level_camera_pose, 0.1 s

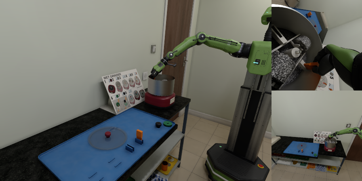R 160 340 1351, -41 85 33, -59 3 -80, 9, tips 16 33 124, 24 58 125, 6 58 125, -10 43 56. Base. Camera 569, 1 33 95, 100 -3 0
R540585588459585533441503420009t500500500i500500500m500500500r500500500 B500500500

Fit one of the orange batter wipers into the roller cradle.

R540586588459585533441503420000t502513496i498493497m500494497
